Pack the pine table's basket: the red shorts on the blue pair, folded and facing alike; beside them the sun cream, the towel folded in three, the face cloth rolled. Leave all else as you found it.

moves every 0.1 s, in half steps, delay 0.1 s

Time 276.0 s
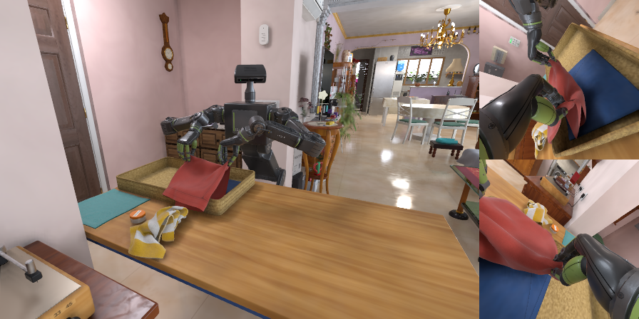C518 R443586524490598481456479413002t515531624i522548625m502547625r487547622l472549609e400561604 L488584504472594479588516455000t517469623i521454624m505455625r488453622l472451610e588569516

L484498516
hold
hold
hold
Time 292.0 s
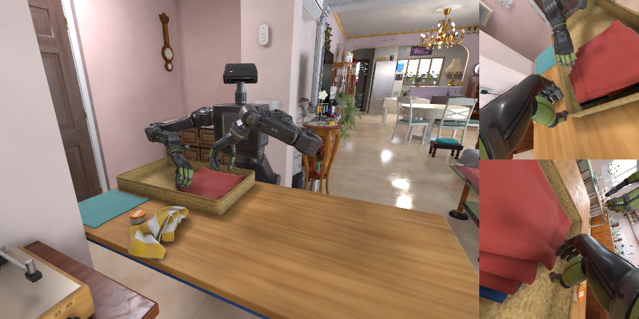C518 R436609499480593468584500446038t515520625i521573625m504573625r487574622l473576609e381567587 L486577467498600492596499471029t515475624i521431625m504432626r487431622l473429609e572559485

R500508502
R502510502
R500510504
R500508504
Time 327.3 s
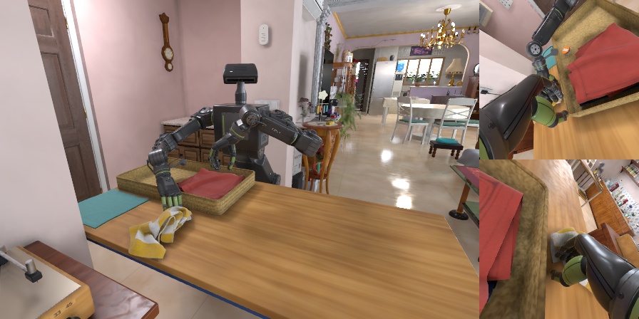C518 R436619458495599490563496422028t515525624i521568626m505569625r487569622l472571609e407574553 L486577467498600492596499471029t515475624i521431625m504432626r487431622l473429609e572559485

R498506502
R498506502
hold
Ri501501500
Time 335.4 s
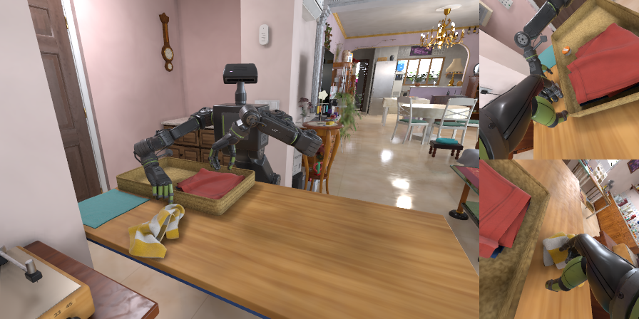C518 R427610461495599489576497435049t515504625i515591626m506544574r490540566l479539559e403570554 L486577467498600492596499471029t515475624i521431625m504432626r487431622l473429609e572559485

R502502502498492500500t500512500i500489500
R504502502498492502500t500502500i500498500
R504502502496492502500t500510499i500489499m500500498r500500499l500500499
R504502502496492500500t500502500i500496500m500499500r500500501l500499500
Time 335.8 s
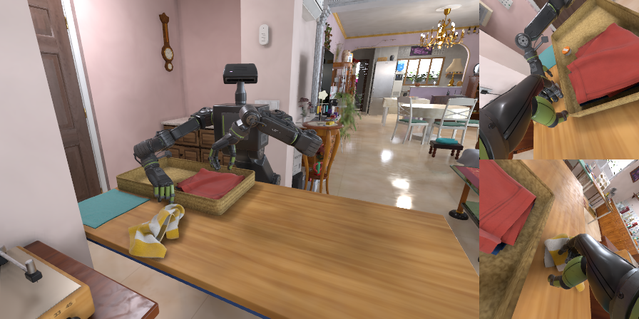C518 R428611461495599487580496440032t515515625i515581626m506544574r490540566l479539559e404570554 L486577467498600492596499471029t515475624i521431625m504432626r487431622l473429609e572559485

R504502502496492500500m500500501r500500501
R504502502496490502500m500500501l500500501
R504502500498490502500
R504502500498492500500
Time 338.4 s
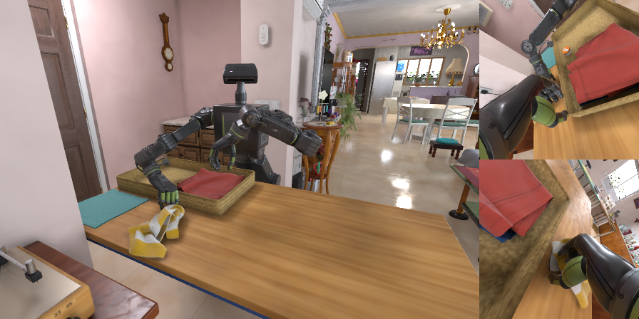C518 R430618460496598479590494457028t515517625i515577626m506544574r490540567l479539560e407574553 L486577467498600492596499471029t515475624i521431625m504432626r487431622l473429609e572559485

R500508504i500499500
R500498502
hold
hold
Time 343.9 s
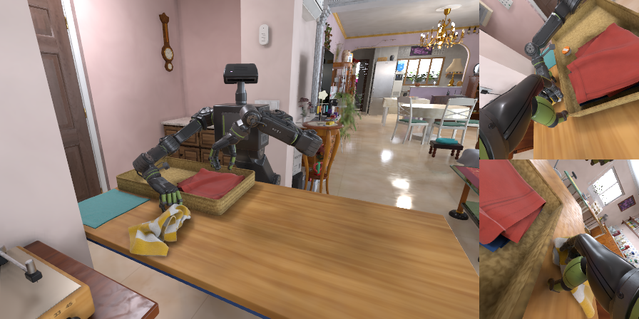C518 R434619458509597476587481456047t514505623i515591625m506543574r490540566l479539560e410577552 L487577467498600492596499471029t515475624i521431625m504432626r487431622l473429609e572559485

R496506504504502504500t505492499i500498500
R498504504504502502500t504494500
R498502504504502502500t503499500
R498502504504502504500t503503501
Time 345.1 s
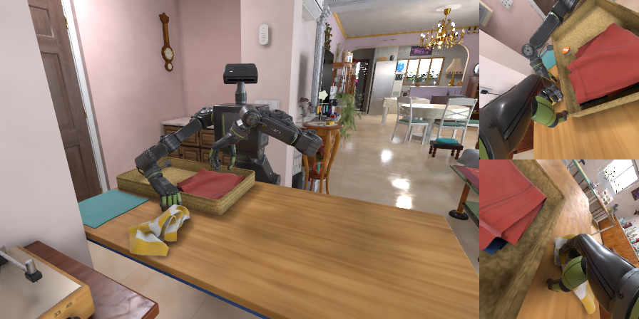C518 R434619458501599483587491452044t516506624i514588626m506543574r490540566l479539560e411574550 L486577467498600492596499471029t515475624i521431625m504432626r487431622l473429609e572559485

hold
Ri501496500
hold
Rt499500500
Ri501496500
R498496504502502502500
R496486504504502504500
R494478504504500506500
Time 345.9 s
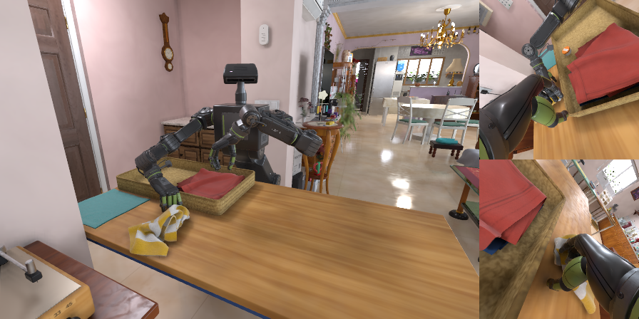C518 R434619458501599484587491451043t515507624i515587625m506543574r490540566l479539560e411574550 L486577467498600492596499471029t515475624i521431625m504432626r487431622l473429609e572559485

R496472502502500506500
R496470502502500506500i500500501
R496470502502500504500i499502500
R498478502502500502500i499503500
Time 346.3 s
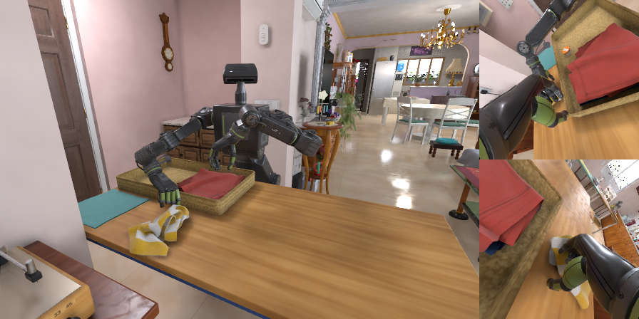C518 R432614458496599486587496450042t515507624i516584625m506543574r490540566l479539560e411571549 L486577467498600492596499471029t515475624i521431625m504432626r487431622l473429609e572559485

R500488502
hold
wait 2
Rt500497501i501503501m500500506r500500501
Rt500491500i503509500m499505523r500499515l501498506
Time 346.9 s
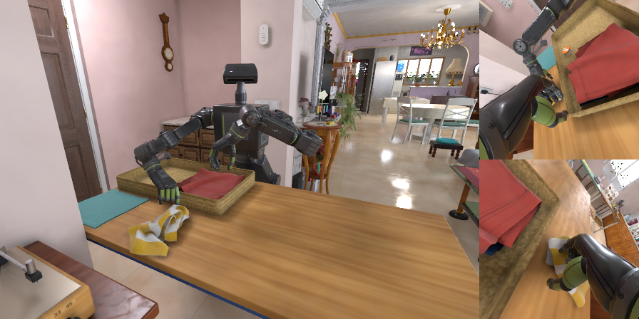C518 R432612458495599487587497450043t514507624i515587625m506543574r490540566l479539560e411569548 L486577467498600492596499471029t515475624i521431625m504432626r487431622l473429609e572559485

Rt501486500i505512500m498527544r498510540l500502528
Rt501485498i505512499m497551544r496544553l497527546
Rm497557526r496565539l492561537
Ri502506499m501532509r498555515l493561515
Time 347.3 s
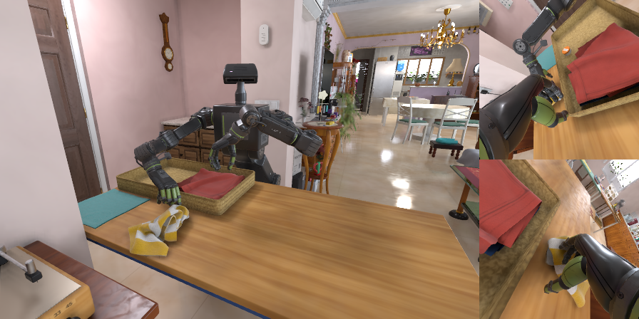C518 R432612458495599487587497450075t515493624i519600626m503567618r488550607l479541589e411569548 L486577467498600492596499471029t515475624i521431625m504432626r487431622l473429609e572559485

Rm501518500r502525501l496538496
Rt500499500r502510498l499514494
Rm500505499r501504499
Rt500502500i500499500m500500499r500502499l500501500
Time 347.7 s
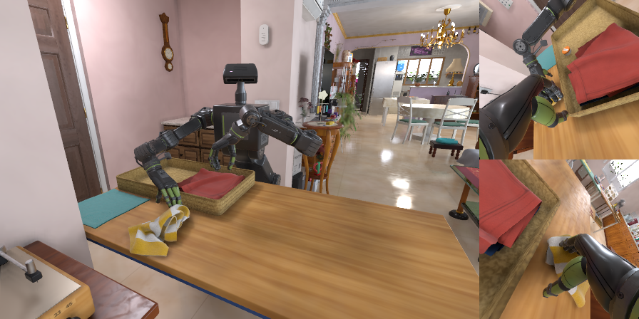C518 R432612458496599487587497450096t515488623i521604625m504605626r488604623l472601604e411569548 L486577467498600492596499471029t515475624i521431625m504432626r487431622l473429609e572559485

R500492500500506500500t500516502i500488501m500488500r500489499l501490505
R502484496502518500500t500516501r500489500l501491504
R504478494502524500500t500514500i500491499m500488500r500489500l500492504
R504478494502526500500t500504500i500493499m500490500l500495502
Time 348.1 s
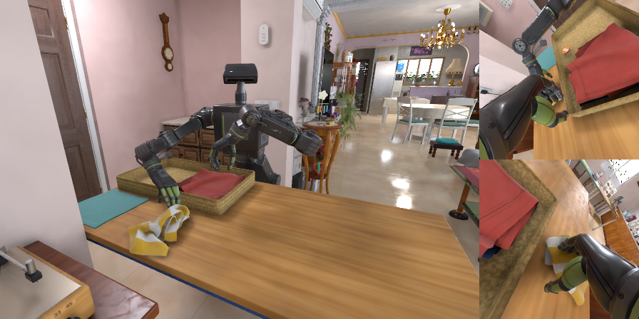C518 R432611458495599488584498445080t515500625i521593626m504597626r488597622l473595607e410569549 L486577467498600492596499471029t515475624i521431625m504432626r487431622l473429609e572559485

R502478492502526500500t500503500i500497500m500496500r500495500l500497501
R502478492502524498500t500503500i499500500m500500499r500495500l500497501
R502476492502524498500t500508500i500499500m500501500r500493500l500497500
R504478494502526500500t499500500i500501500r500496500l500499500
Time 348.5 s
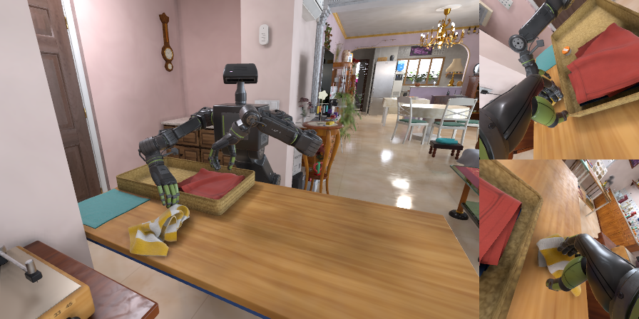C518 R433606455493599491572499430068t515506624i521589626m504590625r488590622l473589609e409568549 L486577467498600492596499471029t515475624i521431625m504432626r487431622l473429609e572559485

R504478494502526500500t500505500i500497500m500497500r500495500l500497500
R502478494502526500500t500497500i500498500r500501500l500501500
R504482490502524498500i500498500
R506488488502522496500m500499500l500501500
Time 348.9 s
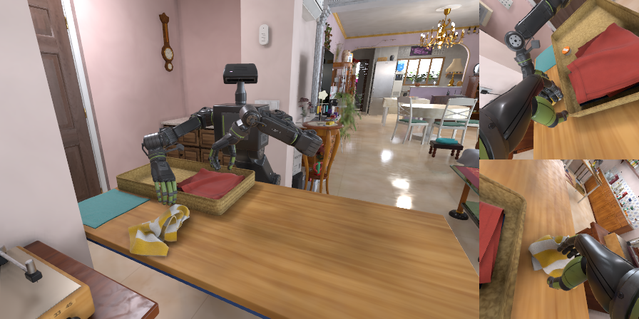C518 R434602454492600495557500418062t515510624i521587626m504588625r488585622l473587609e409565548 L486577467498600492596499471029t515475624i521431625m504432626r487431622l473429609e572559485

R506492486502522496500l500501500e512486490
R506492486500524496500
R506492486500524496500
R506494488502522496500
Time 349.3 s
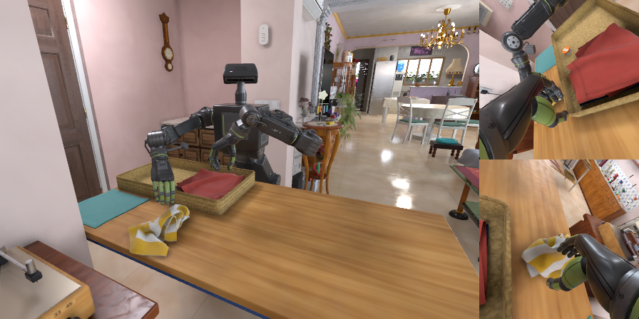C518 R435600450495600497541500409065t515507624i521587626m504587625r488587622l472589609e411563546 L486577467498600492596499471029t515475624i521431625m504432626r487431622l473429609e572559485

R506494486502522496500
R506492486500522496500
R506492486500524496500
R506492486500524496500
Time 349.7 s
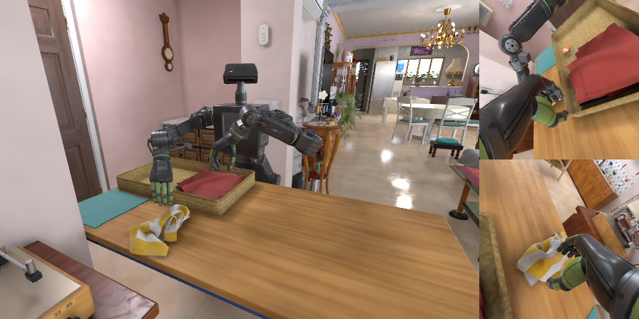C518 R437599447498600499525500403065t515507624i521587626m504587625r488587622l472589609e415561544 L486577467498600492596499471029t515475624i521431625m504432626r487431622l473429609e572559485

R502494492500516496500
R502496498500506498500
R500498502500502500500
hold
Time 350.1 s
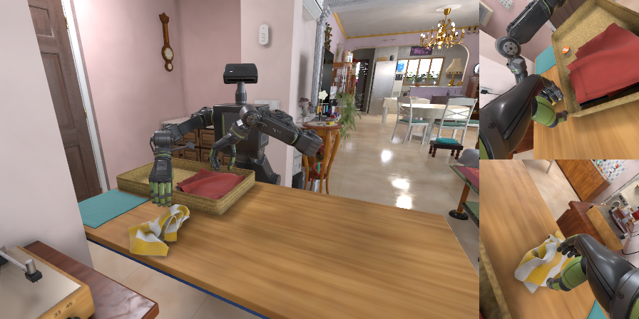C518 R438598444500600500513500401065t515507624i521587626m504587625r488587622l472589609e417560542 L486577467498600492596499471029t515475624i521431625m504432626r487431622l473429609e572559485

hold
R500500502500492502500
R504502500498482504500
R508504500496474506500
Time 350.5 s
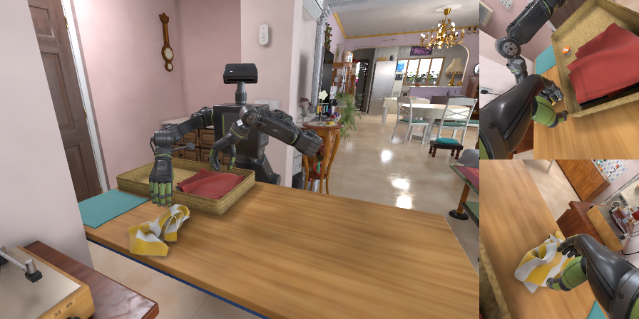C518 R438599444499600500515500401065t515507624i521587626m504587625r488587622l472589609e418560542 L486577467498600492596499471029t515475624i521431625m504432626r487431622l473429609e572559485

R508506500496472508500
R506504500498472508500
R506504498498472506500
R506504498496472506500
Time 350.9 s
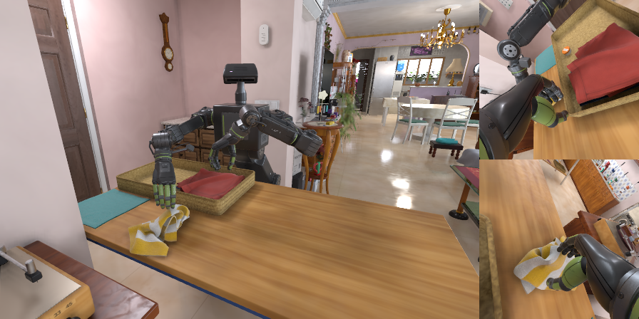C518 R439600443494600497535500406065t515507624i521587626m504587625r488587622l472589609e420560541 L486577467498600492596499471029t515475624i521431625m504432626r487431622l473429609e572559485

R508504500496472506500
R506504500496472506500
R506504500498474506500
R506510500498480506500e520486490
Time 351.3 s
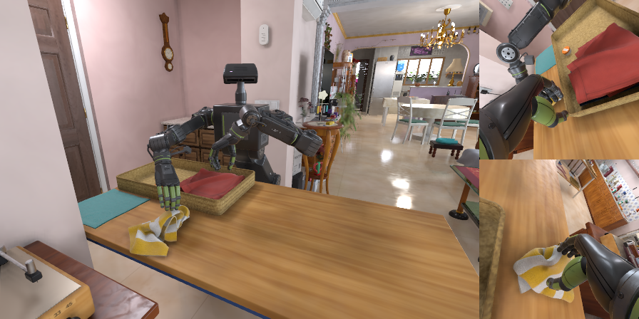C518 R441602442491599493554499416065t515507624i521587626m504587625r488587622l472589609e424560539 L486577467498600492596499471029t515475624i521431625m504432626r487431622l473429609e572559485

R504516502
R498520504
R500524504
R500524504e504502498
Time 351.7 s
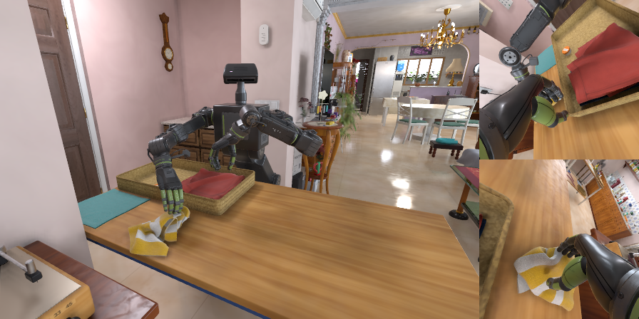C518 R442605441489599492561501421065t515507624i521587626m504587625r488587622l472589609e426559538 L486577467498600492596499471029t515475624i521431625m504432626r487431622l473429609e572559485

R502524504
R498522504
R500524504
R500520504
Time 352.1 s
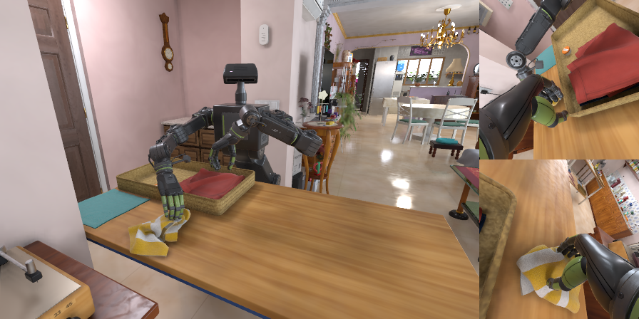C518 R442611441489599491561500421065t515507624i521587626m504587625r488587622l472589609e426561538 L486577467498600492596499471029t515475624i521431625m504432626r487431622l473429609e572559485

hold
Rm500500501
hold
Rt500501500m500499501r500499500l500499500
Rt500505500i500496500m500495500r500495500l500496500
Rl500496500
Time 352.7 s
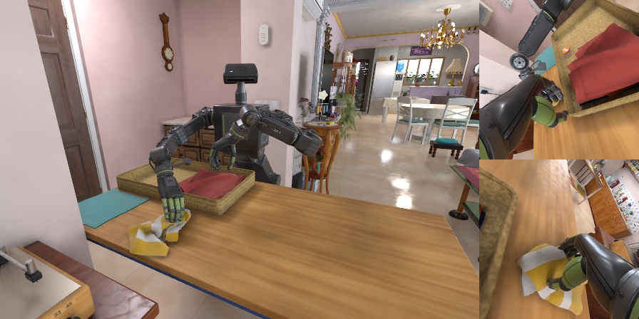C518 R442613441489599491561499421064t515507624i521586626m504586625r488587622l472589609e427562538 L486577467498600492596499471029t515475624i521431625m504432626r487431622l473429609e572559485

Rt500505500i500496500m500495500r500495500l500496500
Rt500504500i500495500m500495500r500495500l500496500
Rt500504500r500495500l500496500
Rt500504500i500495500m500495500r500495500l500496500
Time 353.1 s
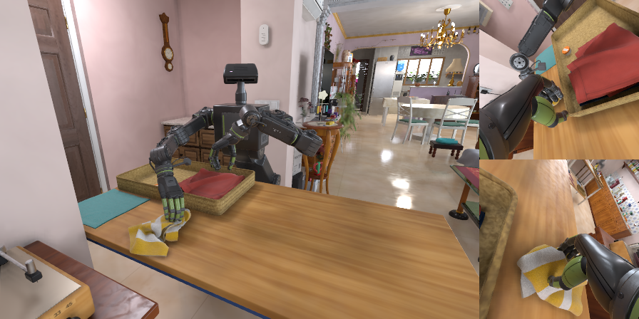C518 R442613441489599491561499421054t515513624i521582625m504582625r488582622l473583609e427562538 L486577467498600492596499471029t515475624i521431625m504432626r487431622l473429609e572559485

Rt500504500i500495500m501495500r500495500l500496500
Rt500504500i501495500r500495500l500496500
Rt500504500i501495500m500496501r500495500l500496500
Rt500504500i500495500m500496501r500495500l500496500
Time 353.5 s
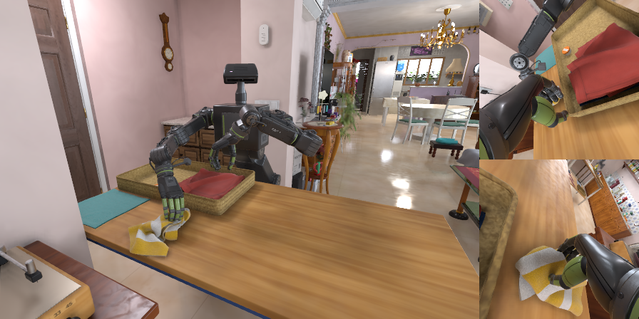C518 R442613441489599491561499421045t515517625i521577626m504577625r488577622l472578609e427562538 L486577467498600492596499471029t515475624i521431625m504432626r487431622l473429609e572559485

Rt499504500i500494500m500496501r500495500l500496500
Rt499504500i500494500m500495500r500494500l500495500
Rt500505500i500494500m500495500r500494500l500495500
Rt500505500i500494500m500495500r500494500l500495500
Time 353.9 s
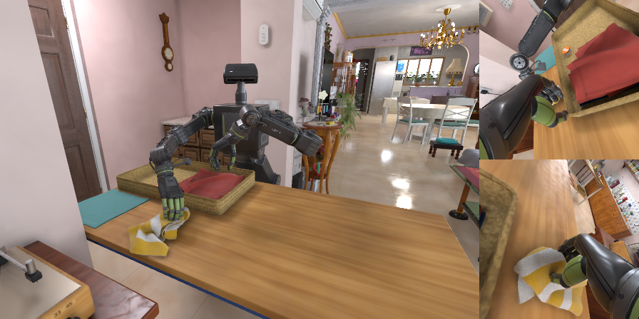C518 R442613441489599491561499421036t515521625i521573626m504572625r488572622l472573609e427562538 L486577467498600492596499471029t515475624i521431625m504432626r487431622l473429609e572559485

Rt500505500i500493500m500495500r500494499l500495500
Rt500506499i500493499m500495500r500494499l500495500
Rt500506499i500492499m500495500r500494500l500495500
Rt500506499i500492499m500495500r500495500l500494500
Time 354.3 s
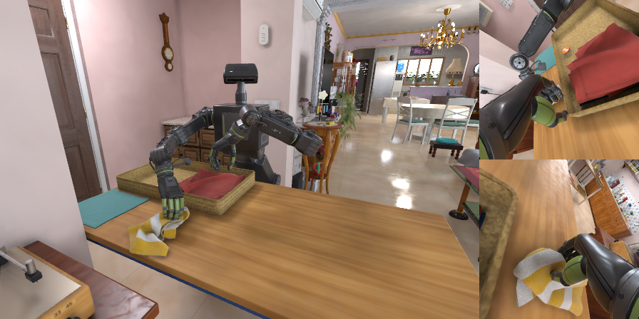C518 R442613441489599491561499421027t515525625i521567626m504567625r488566622l472566609e427562538 L486577467498600492596499471029t515475624i521431625m504432626r487431622l473429609e572559485

Rt500505500m500495500r500495500l500494500
Rt500505500i500493500m500495500r500494499l500494500
Rt500506499i500493499m500495500r500494500l500494500
Rt500507499i500492499m500495500r500494500l501494500
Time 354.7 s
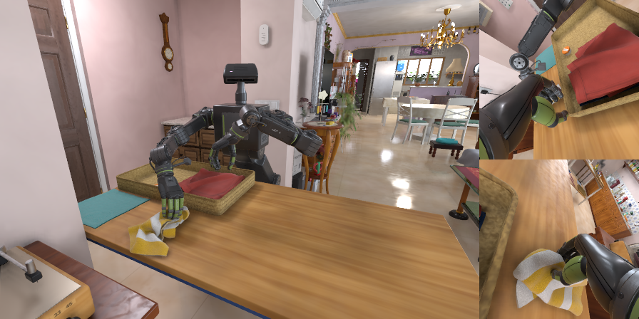C518 R442613441489599491561499421020t515527625i521562626m504562625r487560622l472559609e427562538 L486577467498600492596499471029t515475624i521431625m504432626r487431622l473429609e572559485

Rt500503499i500496499m500494500r500495500l501494500
Rm500494500r500494499l500494500
Rm501496499r500494499
Rt501516496i500490497m501496498r500498500l500502500
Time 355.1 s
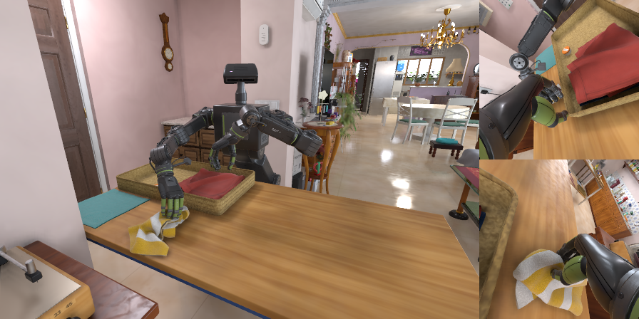C518 R442613441489599491561499421017t515527625i521560626m503559626r487554622l472552610e427562538 L486577467498600492596499471029t515475624i521431625m504432626r487431622l473429609e572559485

Rt503528491i499485494m501494496
Rt504535486i499481492m500492496
Rr500499500
Ri498482493
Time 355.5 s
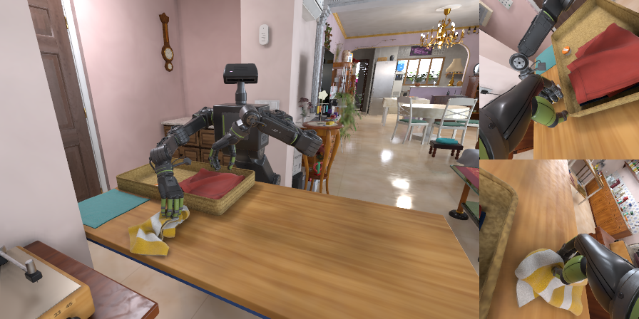C518 R442613441489599491561500421008t515534624i521557625m504557625r487552622l472553610e427562538 L486577467498600492596499471029t515475624i521431625m504432626r487431622l473429609e572559485

Rm501492497l500499500
Rt504529488i498481493r500498499l500498500
Rm501492497
Rt505529487i501481492m500492497r500497500
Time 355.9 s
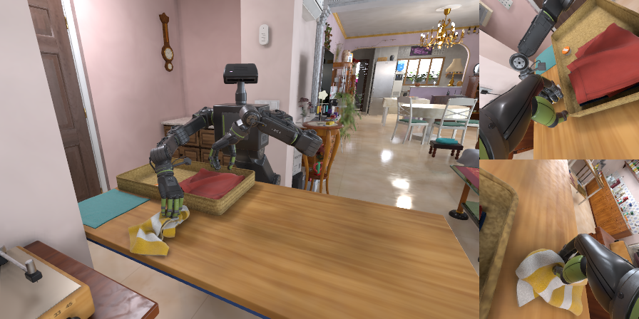C518 R442613441489599491561500421006t514535623i519556626m504556624r487552622l472553610e427562538 L486577467498600492596499471029t515475624i521431625m504432626r487431622l473429609e572559485

Rt505530487i500480492m500491497l500498500
Rr501497500
Rr501497499
Rt503532486m501491497l501498499
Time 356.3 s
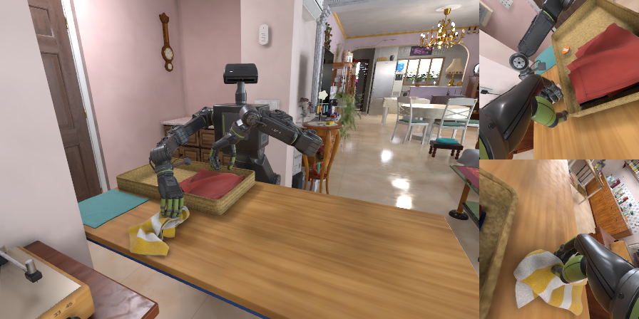C518 R442613441489599491561500421004t516534624i527552625m504554625r487550622l472550610e427562538 L486577467498600492596499471029t515475624i521431625m504432626r487431622l473429609e572559485

Ri492485493m501491496r500497499
Rt503534485
hold
R498502506 L502498502
R498488508e492486500 L512498500
R498472508i492484493e486476502 L522496496
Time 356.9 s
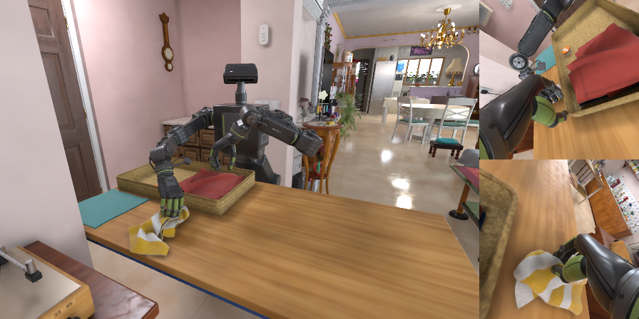C518 R442612441489599491561500421004t516534624i527552625m504553625r487548622l473549609e427562538 L487577467498600492596499471029t515475624i521431625m504432626r487431622l473429609e572559485

R498462508e488476502 L526496496500498500500
R502458510 L526496498
R502456510 L526496498
R502456508 L528496496500498500500
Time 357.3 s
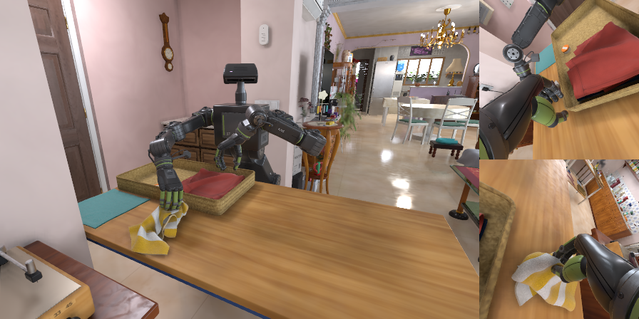C518 R442605442489599492561500421002t516535624i528551626m504553625r487547622l473549609e423557538 L493576465498600492596500472029t515475624i521431625m504432626r487431622l473429609e577559487

R502456506 L528496496
R500456506 L526496496
R500458508502500500500 L526496496500498500500
R500458510 L526496496
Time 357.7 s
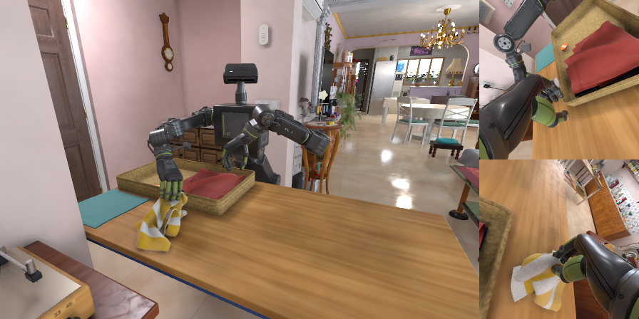C518 R442596443489599492561501421002t516535624i528551626m504553625r487547622l473549609e422553539 L499576464498600492596500473029t515475624i521431625m504432626r487431622l473429609e581559488

R500458512498502498500 L528496498498496500500
R500458518494504496500 L530496500
R498456520494504496500 L530494502500496500500
R498458518494502496500 L530494502500494500500
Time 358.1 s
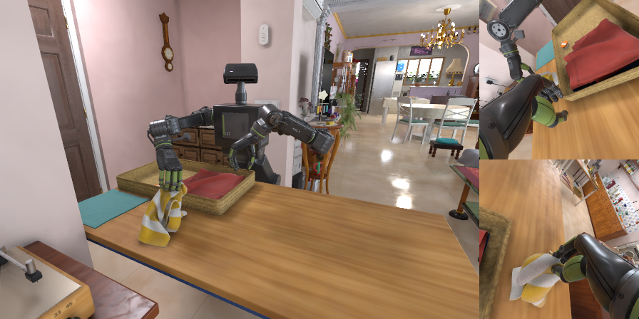C518 R443587445490599490559498420002t516535624i528551626m504553625r487547622l473549609e418549541 L505576463498600491597500475029t515475624i521431625m504432626r487431622l473429609e587559490

R500458518496502496500e476482514 L532494502500494500500e516500508
R500458518496504496500 L532494500500494500500e526494514
R500458518494504496500 L532494502500494500500
R500460518494502494500 L532494502500494500500
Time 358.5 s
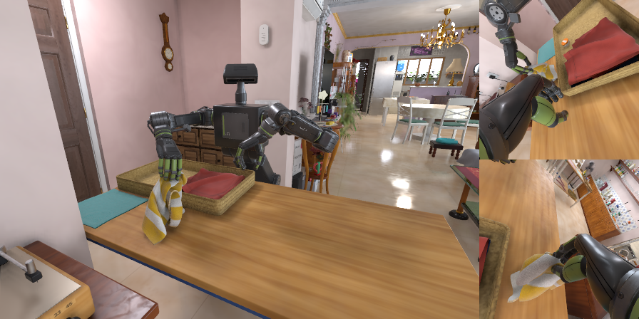C518 R443579448492599487557493418002t516535624i528551626m504553625r487547622l473549609e411546544 L512575462498600491598500480029t515475624i521431625m504432626r487431622l473429609e592558494

R498458518496502496500 L530496502500496500500
R498458518496502496500 L530494500500496500500
R498458518494504496500 L532494500500494500500
R500460520494504496500 L532494502500494500500
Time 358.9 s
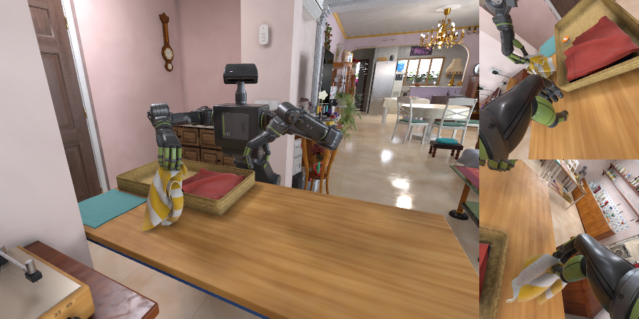C518 R443570451495598483555488417002t516535624i528551626m504553625r487547621l473549609e407543547 L519574462498600491599500483029t515475624i521431625m504432626r487431622l473429609e598557497

R498458520494502496500 L532494502500496500500
R498462516496502496500 L528494502500496498500
R498478510 L516496502
R500492506
